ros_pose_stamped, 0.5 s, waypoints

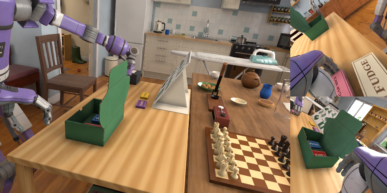R 461 -284 913, 18 20 -96, 64 72 27, 52, tips 15 13 125, 21 80 125, 4 80 125, -13 81 122. L 447 483 796, 0 -1 -100, -12 99 -1, 74, tips 15 0 124, 21 -87 125, 4 -89 125, -12 -89 121. Base. Camera 879 -705 1230, -22 91 -36, 96 27 11
right_pose: {position: {x: 0.4615, y: -0.2838, z: 0.9131}, orientation: {x: 0.350, y: 0.927, z: 0.126, w: 0.047}}
right_gripper: {position: 0.0519}
right_thumb: {thumb_x: 0.0150, thumb_y: 0.0132, thumb_z: 0.1247}
right_index: {index_x: 0.0211, index_y: 0.0801, index_z: 0.1252}
right_middle: {middle_x: 0.0042, middle_y: 0.0801, middle_z: 0.1253}
right_ring: {ring_x: -0.0125, ring_y: 0.0808, ring_z: 0.1218}
left_pose: {position: {x: 0.4469, y: 0.4827, z: 0.7959}, orientation: {x: -0.060, y: 0.998, z: -0.004, w: 0.001}}
left_gripper: {position: 0.0735}
left_thumb: {thumb_x: 0.0152, thumb_y: 0.0004, thumb_z: 0.1243}
left_index: {index_x: 0.0210, index_y: -0.0869, index_z: 0.1249}
left_middle: {middle_x: 0.0040, middle_y: -0.0894, middle_z: 0.1252}
left_ring: {ring_x: -0.0122, ring_y: -0.0894, ring_z: 0.1213}
base: {forward: 0.0000, left: 0.0000, turn_left: 0.000}

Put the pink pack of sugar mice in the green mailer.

right_thumb: {thumb_x: 0.0151, thumb_y: 0.0131, thumb_z: 0.1247}
right_index: {index_x: 0.0211, index_y: 0.0799, index_z: 0.1251}
right_middle: {middle_x: 0.0041, middle_y: 0.0794, middle_z: 0.1253}
right_ring: {ring_x: -0.0125, ring_y: 0.0804, ring_z: 0.1218}
left_pose: {position: {x: 0.4468, y: 0.4828, z: 0.8049}, orientation: {x: -0.060, y: 0.998, z: -0.004, w: 0.001}}
left_gripper: {position: 0.0551}
left_thumb: {thumb_x: 0.0161, thumb_y: -0.0206, thumb_z: 0.1243}
left_index: {index_x: 0.0211, index_y: -0.0761, index_z: 0.1253}
left_middle: {middle_x: 0.0040, middle_y: -0.0825, middle_z: 0.1251}
left_ring: {ring_x: -0.0122, ring_y: -0.0854, ring_z: 0.1213}
base: {forward: 0.0000, left: -0.0002, turn_left: 0.000}
